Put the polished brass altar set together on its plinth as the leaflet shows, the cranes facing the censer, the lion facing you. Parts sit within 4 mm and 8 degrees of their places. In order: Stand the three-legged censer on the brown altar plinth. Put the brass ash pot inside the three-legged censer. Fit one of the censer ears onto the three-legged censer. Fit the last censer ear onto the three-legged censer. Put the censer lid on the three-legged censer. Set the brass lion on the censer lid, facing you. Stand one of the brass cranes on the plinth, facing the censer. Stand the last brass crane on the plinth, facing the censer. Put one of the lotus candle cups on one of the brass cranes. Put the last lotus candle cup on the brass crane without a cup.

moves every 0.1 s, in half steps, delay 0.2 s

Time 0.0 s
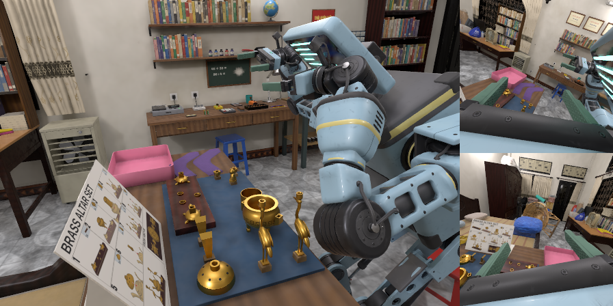C520 R514510531407508464464463585110e586564597 L534519443443506582581487558110e549575351

hold
B504500506
B512499521
B522498538
B527498546
B525499541
B515499525
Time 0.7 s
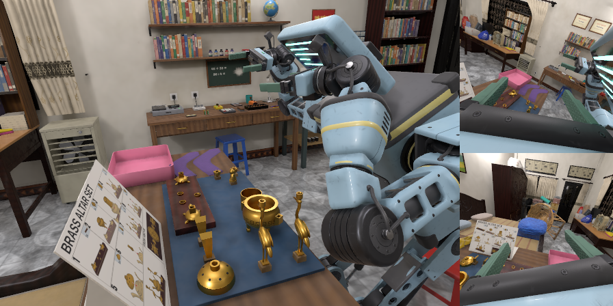C520 R502510521410508457457463582110e573564593 L530519435436506577576487564110e550575346

hold
hold
hold
hold
hold
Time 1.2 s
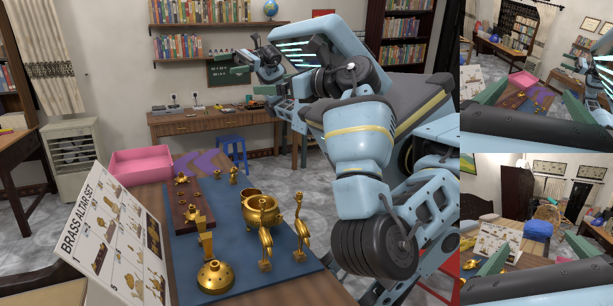C520 R493510513413508451452463580110e555564587 L526519429432506573572487568110e553575339

hold
hold
hold
hold
E498499
E484494
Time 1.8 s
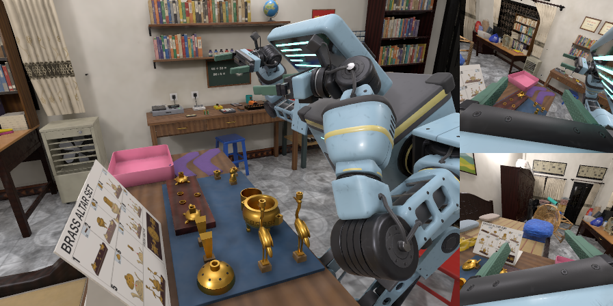C520 R493510513413508451452463579110e555564587 L525519428432506573572487568110e553575339

E463487
E448482
E453484
hold
hold
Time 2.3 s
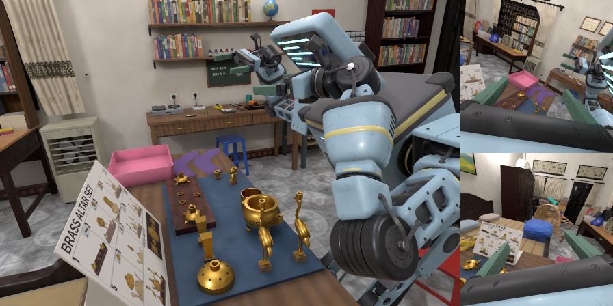C520 R493510513413508451452463579110e555564587 L525519428432506573572487568110e553575339

hold
hold
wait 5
R502500498498498498500
R502502494494498498500
R504502492494498496500
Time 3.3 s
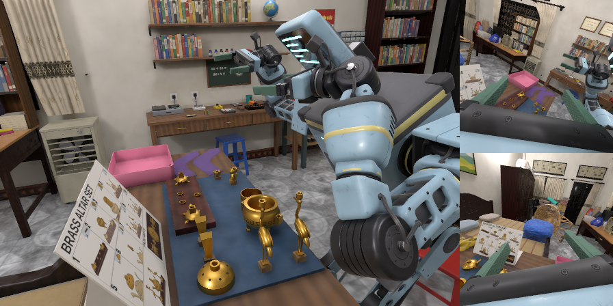C520 R493510513413508451452463579110e555564587 L525519428432506573572487568110e553575339

R504504492492496494500
R506504490490494494500
R506504488488494494500e492510498
R507504484488492492500e490508498
R509504480486492492500e490504496
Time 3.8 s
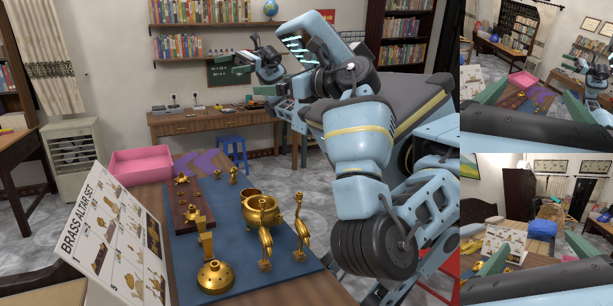C520 R494511511415509448448470580110e555564587 L525519428432506573572487568110e553575339

R511506480484492489500e494506498
R513504478484490487500e490506498
R515506474484488487500e490504496
R515504472482488485500e486506496
R517506471483488483500e486504496
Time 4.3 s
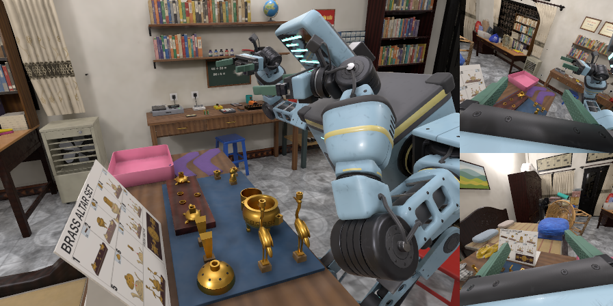C520 R496512505420509440440487579110e553566586 L525519428432506573572487568110e553575339

R519504469483486483500e484504493
R521506465481484483500e486506494
R521504465483484481500e482500491
R521506465485484479500e480500491
R519504463485484479500e474500487
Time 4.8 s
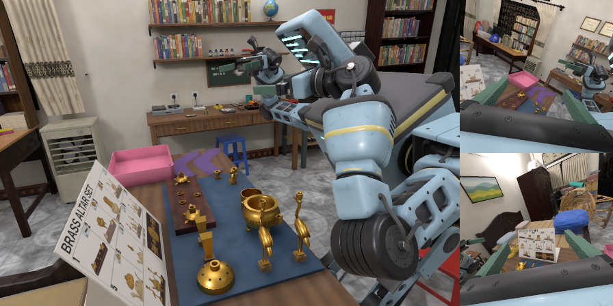C520 R501514497430509429430509571110e549567585 L525519428432506573572487568110e553575339

R511508458487482482500e469504483
R503512456491482482500e463504479
R495514456495482484500e459504475
R488516452500480486500
R480520445504480490500e447504464
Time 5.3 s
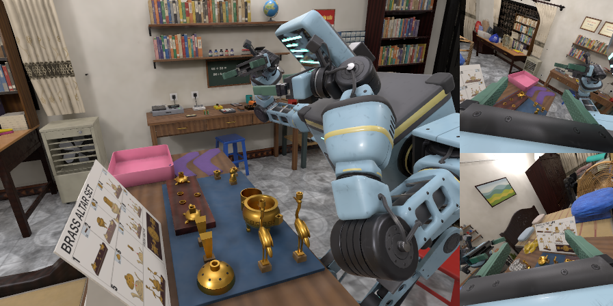C520 R505516486444511418424531557110e542568581 L525520428432506573572487568110e553575339

R474524439508480494500e445500458
R474528433512480496500e444496452
R476532427514480498500e446494450
R480536423516482501500e450488448
R485538421518482501500e452486446
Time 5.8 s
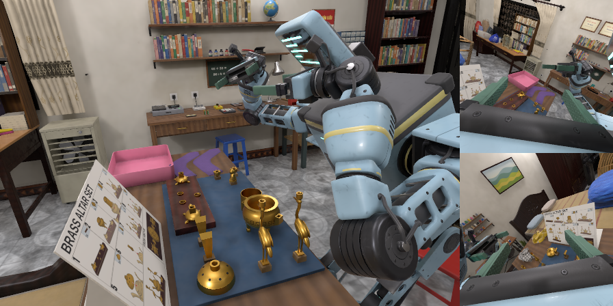C520 R500522470462520410417535543110e527568570 L525519428432506573572487568110e552575339

R490538424520482503500e456480445
R494540424522482505500e460476445
R498542426522482507500e466474449
R502542430522484509500e470474449
R504542436522486509500e474474451
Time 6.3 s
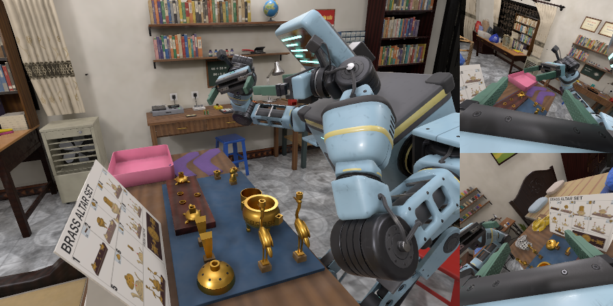C520 R497532448477536410410527533110e514564556 L525520428432506573572487568110e553575339

R504540442522486509500e479470457
R504540448520488509500e483470459
R505538454520490509500e485474462
R505534462518490509500e487476464 Le500500500
R503532466516492507500e491480470
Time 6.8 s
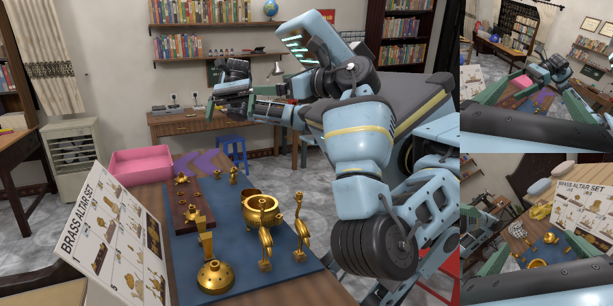C520 R498544431486553416404513524110e507556543 L525520428432506573572487568110e553575339

R501530472514494506500e493482472
R503522478512494506500e497478478
R503518484510496506500
R500514488508496504500
R500510492506498502500
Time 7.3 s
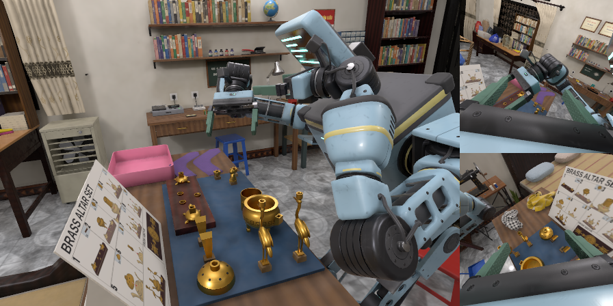C520 R499552423488564424402503518110e505550535 L525519428432506573572487568110e552575339

R500506496
hold
hold
R508518504504500500500 L498516490494498496460
R520540509508500498500 L497534476486496490460
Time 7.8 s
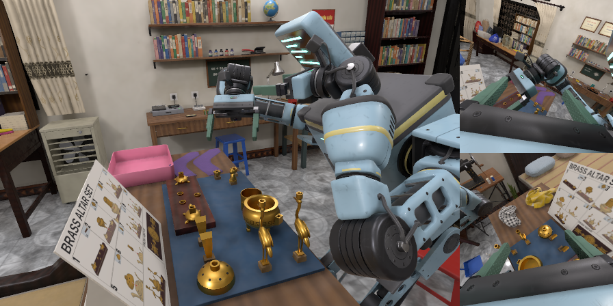C520 R499555421488567427401500517110e505549532 L525519428432506573572487568110e552575340

R534570513514500498500e502508512 L493560456477492481460
R545594519520500497500e502510512 L490582440467488473460
R549610522522500497500 L490598428461486467460
R549616524524500497500 L490602424461484465500
R541610517522500497500 L493602422461484463500
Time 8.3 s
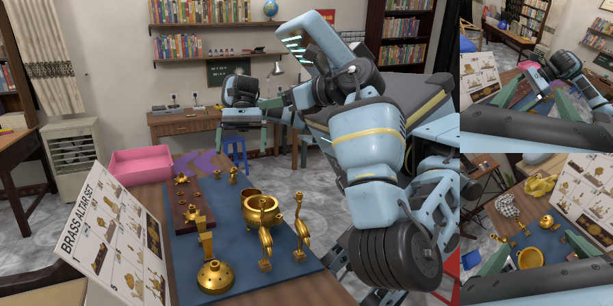C520 R506568424489574433401500516110e505551534 L524532420430527566566489574066e558575332

R532598511518500497500 L495602422461486461500
R518572505510500496500 L494596424465486461500
R508542500504498498500e498512494 L496588432469486463500e529496477
R502518498502498500500 L498566448477490471500e527482481
R500506500502500500500 L499540466485494481500e519486485
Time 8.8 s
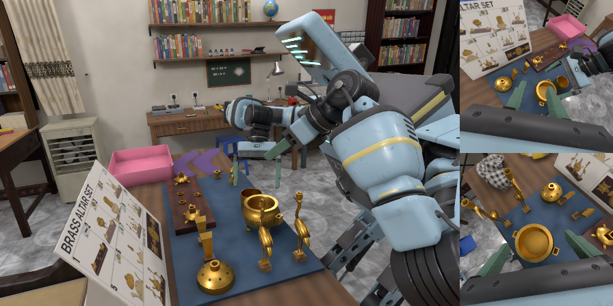C520 R516596428491584447401500517110e503559532 L522559399440569540552497585040e569574322

L501520484492496492500
L500506496
hold
hold
R502504498
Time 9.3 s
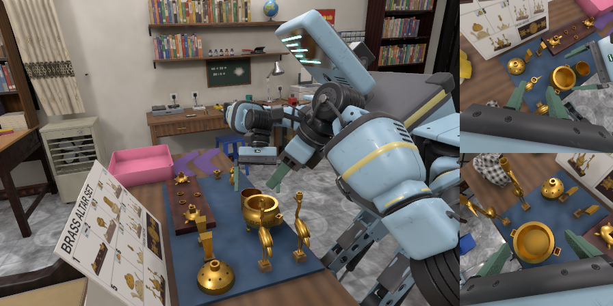C520 R516598428491585448401500516110e503559531 L521570391449582527547500588040e573572319

R506510496
R510520496
R512528494
R508534492
R506534490500500498500
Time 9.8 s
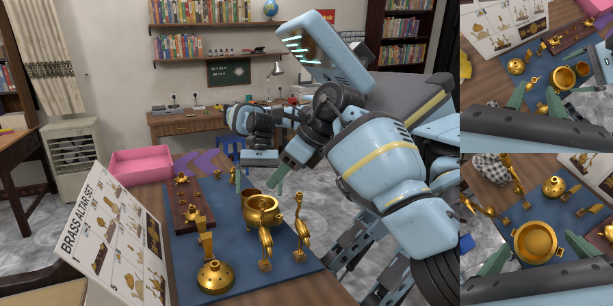C520 R517601427491585448401500516110e503561531 L521570391449582527547500588040e573572319

R502526492
R500518496
R500510498
hold
hold
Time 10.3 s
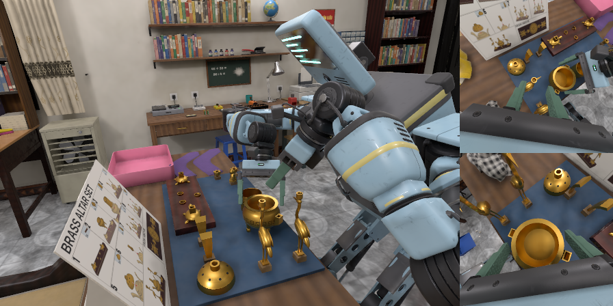C520 R518608425492585448401501516110e502565528 L521570391449582527547500588040e573572319

R500500500500500500460
R500500500500500500460
R500500500500500500460
R500500500500500500490
R500500500500500500490
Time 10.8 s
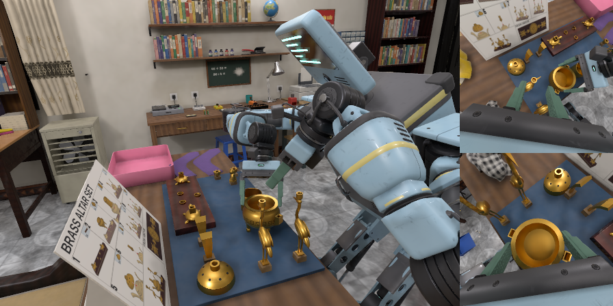C520 R518608425492585448401501516098e502566528 L521570391449582527547500588040e573572319

R500498500500500500490
R500496500
R500492500
R500488500
R498480502
R496472504498502502500
R494466506498504502500
R492456510500504500500
R486452514500506500500e506468512
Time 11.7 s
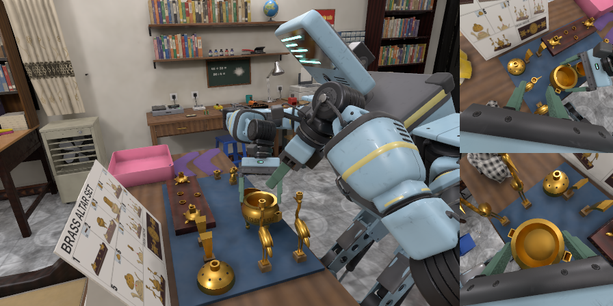C520 R518605426491585449401500517098e502564528 L521570391449582527547500588040e573572319

R479454517498508502500e507472520
R471456521498508502500e509478524
R467458527498510500500e511480530
R459458531498512500500
R457464537500512500500
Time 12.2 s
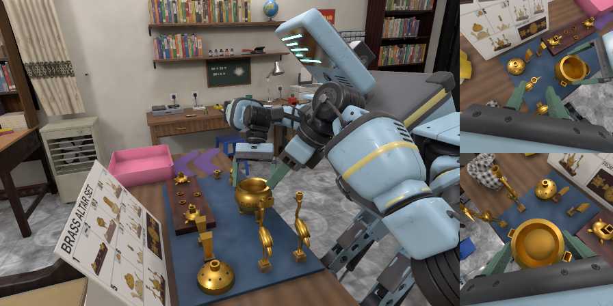C520 R512594430488585449403500523098e503558532 L521569391449582527547500588040e573572319

R451464538498512502500
R449474542498512502500
R445480544500512500500
R447484544500512500500
R445486542500512502500
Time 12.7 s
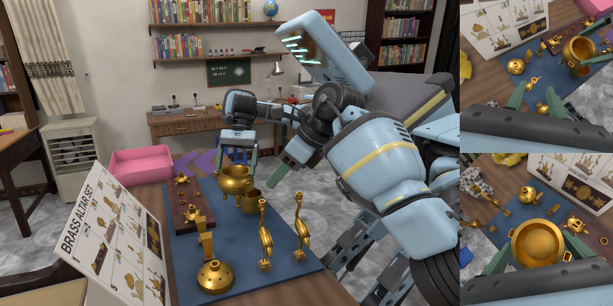C520 R499587440482585451406500534098e507556542 L521570391449582527547500588040e573572319

R445490544500512502500e517498533
R445492544498512500500e517500531
R445494544498512500500e515502525
R445496544500512500500e513504522
R445498544500512502500e513506522
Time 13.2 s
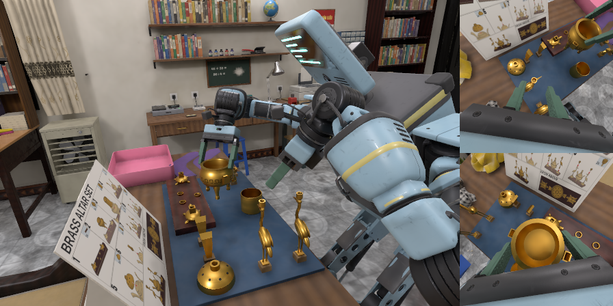C520 R483586452477585453410500544098e511556551 L521570391449582527547500588040e573572319

R447502544500512500500e511506518
R445504544500512500500e511506518
R447506544498512502500e510508514
R451510540498510502500e510508514
R455510539500510500500e506504508
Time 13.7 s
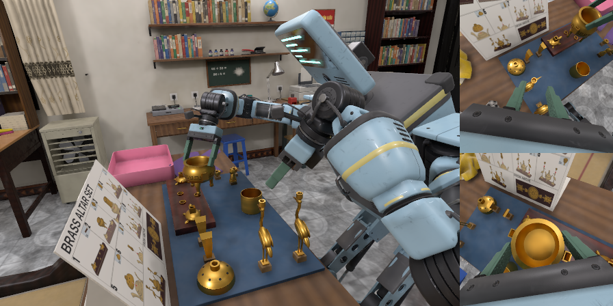C520 R467588464472585456416500554098e515558556 L521570391449582527547500588040e573572319

R461510533500510500500
R469514525500508500500
R473514521500506502500
R479510517500506502500
R488510514
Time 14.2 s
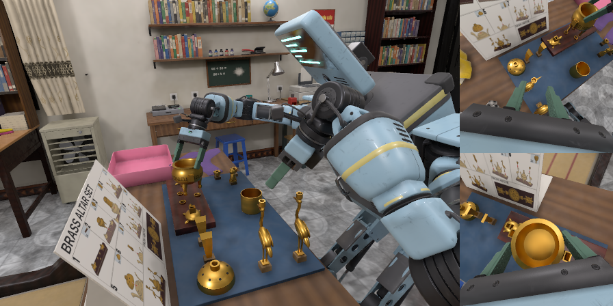C520 R456593472468585459421500561098e516561558 L521570391449582527547500588040e573572319

R492506508498502500500
R496504506
R500498502
R502498500
hold
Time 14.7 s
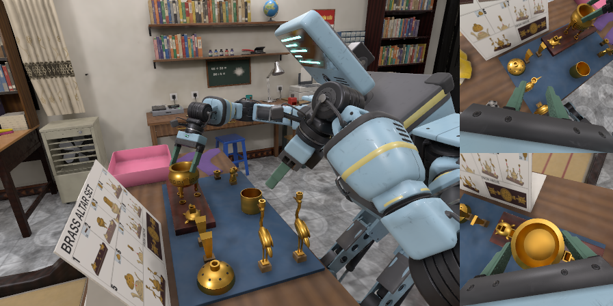C520 R453597475467585459422500563098e516563559 L521570391449582527547500588040e573572319

hold
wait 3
R504490502
hold
hold
hold
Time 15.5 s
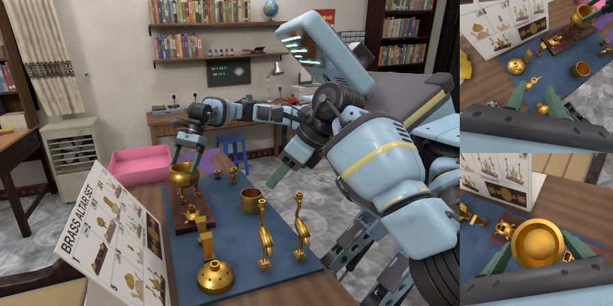C520 R453597475467585459422500563098e516563559 L521570391449582527547500588040e573572319

R504496500
R504500500
R502508500
R502512500
R502512502
R502506502
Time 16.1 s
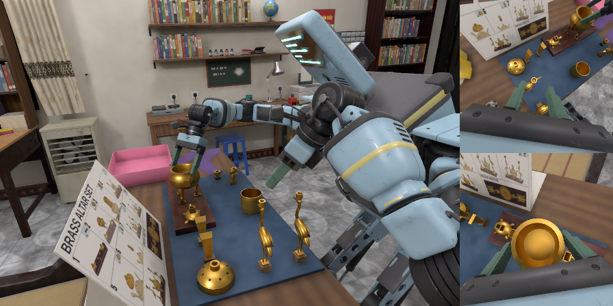C520 R453600475467585459422500563098e517563559 L521570391449582527547500588040e573572319

R502502500
R502500500
R502498500
hold
hold
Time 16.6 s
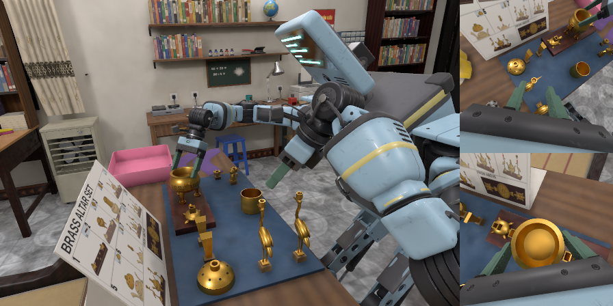C520 R453603475467585459422500563098e517565560 L521570391449582527547500588040e573572319

R502500500500502500512
hold
hold
hold
hold
hold
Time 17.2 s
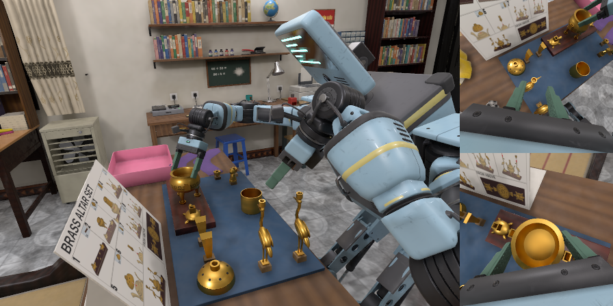C520 R453603475467585459423500564098e517565560 L521570391449582527547500588040e573572319

hold
hold
R500496502
R502486502500498500500
R510470502500496500490
R522454505500492500500
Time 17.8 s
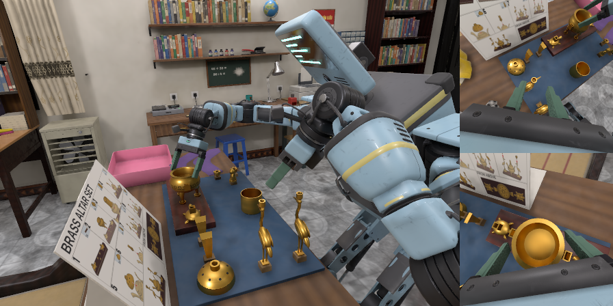C520 R453602475467585459423500564110e517565560 L521570391449582527547500588040e573572319

R544450499500482500500
R574460488502468500500e517480521
R599474477502458500500
R613488472500450500500
R619502470500446498500
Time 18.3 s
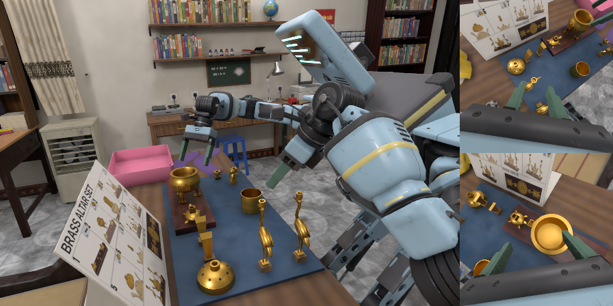C520 R466591474474585454412500548100e520561563 L521569391449582527547500588040e573572319

R623514470500444498500
R621526470500444498500
R617538474500446498500
R601550477500450500500e498512496
R577560480500456500500
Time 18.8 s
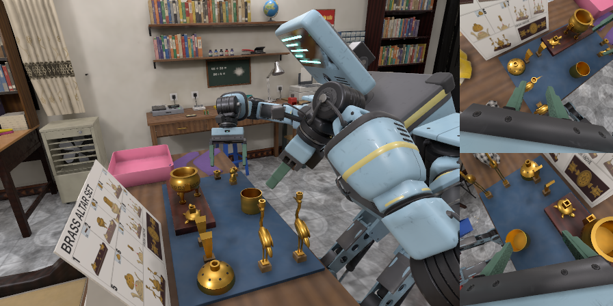C520 R498594466500585448400500500100e523562566 L521570391449582527547500588040e573572319

R550558486500468498500
R524544491500484498500
R510524494500494500500
R502510498500498500500
R500502500
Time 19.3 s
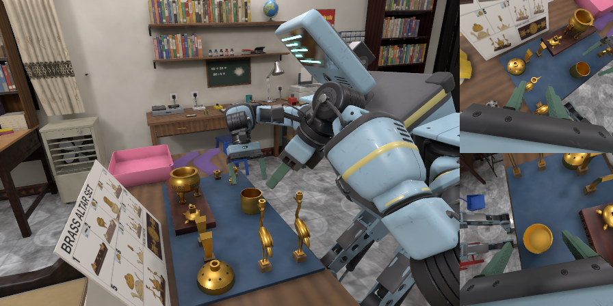C520 R513607462515585450404501472100e522567565 L521570391449582527547500588040e573572319

hold
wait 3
R498500500
R496502500
hold
R500500500
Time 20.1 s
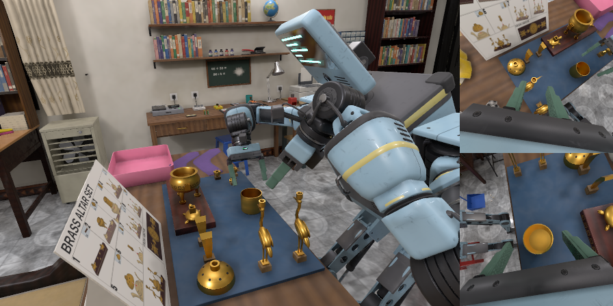C520 R513607462516585450404501471100e521568565 L521570391449582527547500588040e573572319

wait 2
R500506498
R502514496
R504524492
R504532490
R502534490
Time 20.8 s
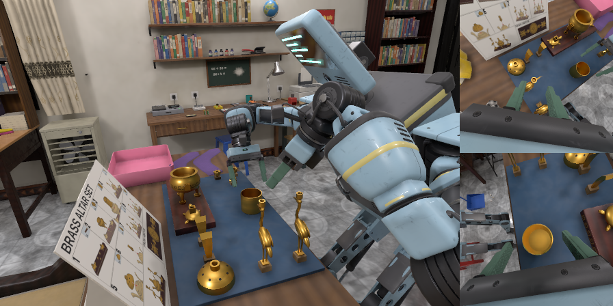C520 R513609462516585450404501471100e521568565 L521570391449582527547500588040e573572319

R502530492
R502522494
R502514496498500498460
R500506498498500500460
R498502500500500500460
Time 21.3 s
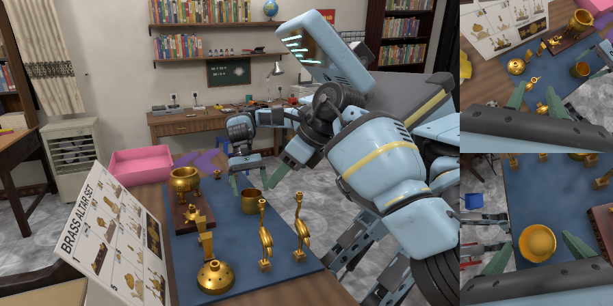C520 R514617459516585450404501471100e520572563 L521570391449582527547500588040e573572319

R500500500502500500460
R500500500500500500490
R500500500500500500490
R500498500500500500490
R500490502
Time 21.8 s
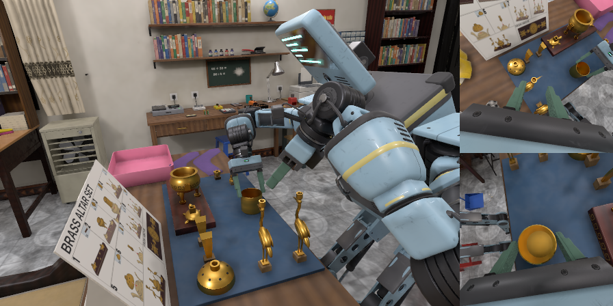C520 R514618459516585450404501471075e520572563 L521570391449582527547500588040e573572319

R496478504
R486454508
R471430515e502468506
R455416527e504462506
R439412534e504468506
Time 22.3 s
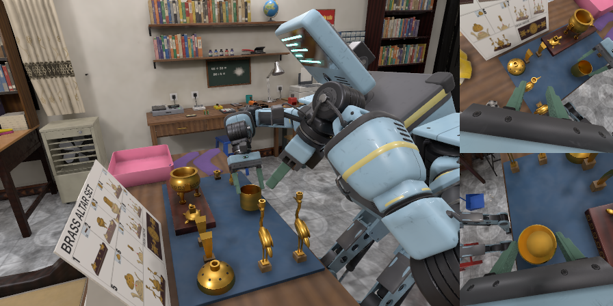C520 R513613460516585450404501471075e520571563 L521570391449582527547500588040e573572319

R427414536e498476498
R421420535e492474490
R413424535
R407432533
R401446529
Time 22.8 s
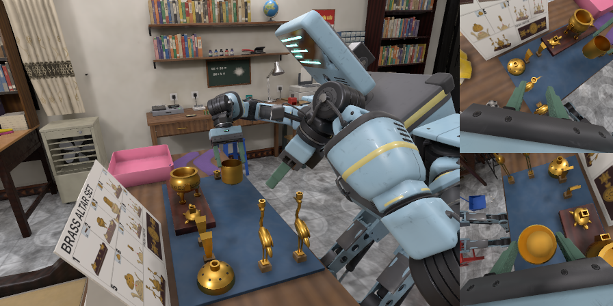C520 R496590469516585450404501471075e520562564 L521569391449582527547500588040e573572319

R395456523
R392478512500500500500
R396500503
R414520497
R440532494
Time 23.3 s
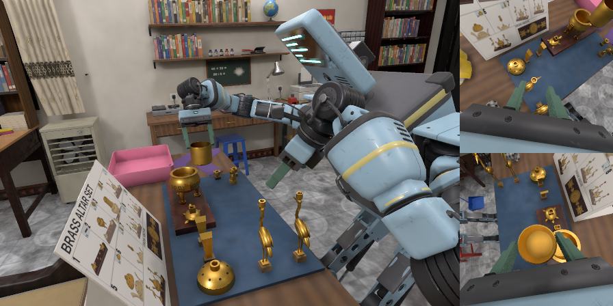C520 R469576475517585449404501470075e512558552 L521570391449582527547500588040e573572319

R468530495
R488522498
hold
hold
hold
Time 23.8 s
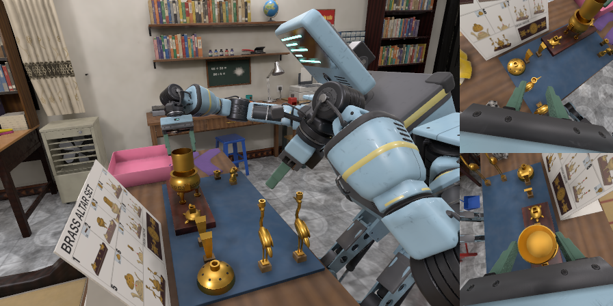C520 R455582475516585450404501471075e507559543 L521570391449582527547500588040e573572319

R498502500
R498506502500500502500
R498510502
R500512500e504500506
R500514500
R500516500
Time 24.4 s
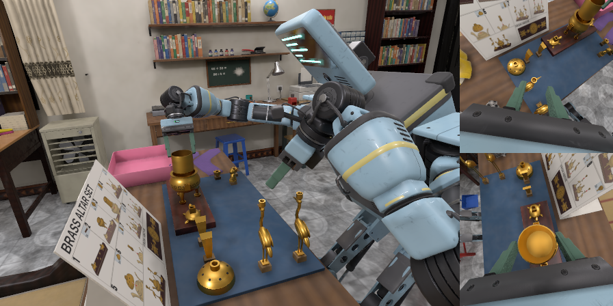C520 R454584475516585450404500471075e508560544 L521570391449582527547500588040e573572319

R500524500
R500528500
R500530500
R500532500
R500530500
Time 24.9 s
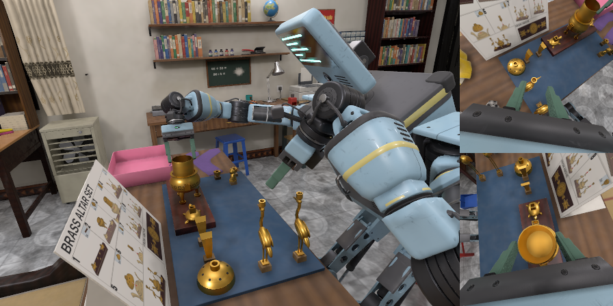C520 R454590475516585450404500471075e508561545 L521570391449582527547500588040e573571319

R500528502
R500522502
R500512500
hold
hold
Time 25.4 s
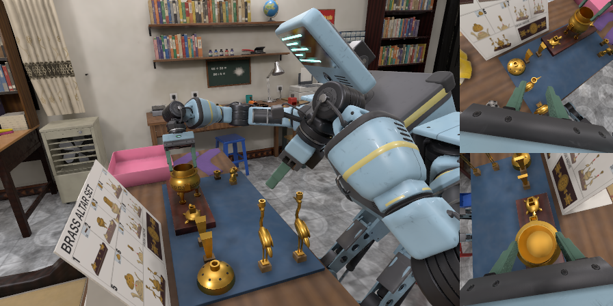C520 R454598475516585450404500471075e509565546 L521570391449582527547500588040e573571319

R500502500500500500524
hold
hold
hold
R500494502
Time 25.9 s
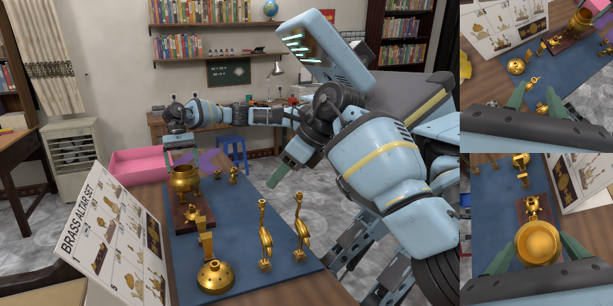C520 R454598475516585450404500471096e508565546 L521570391449582527547500588040e573571319

R498484504
R498468502500500500460
R502452492500500500460
R511450468498500500460
R524460433498500500472
